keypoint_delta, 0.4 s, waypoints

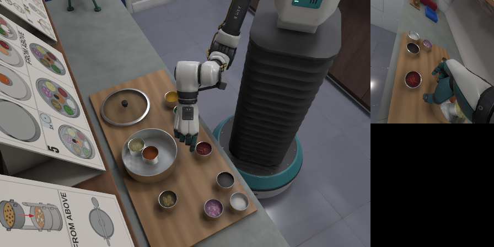R 6 786 515, -1 100 0, -3 0 -100, 39, tips 15 9 124, 15 84 125, 6 43 74, -10 40 66, -22 39 59. Base. Camera 886, -2 80 59, 100 2 0

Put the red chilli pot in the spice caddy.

R536510496498501506508501497t500501500i500500500m500500500r500500500l500500499 B500500500
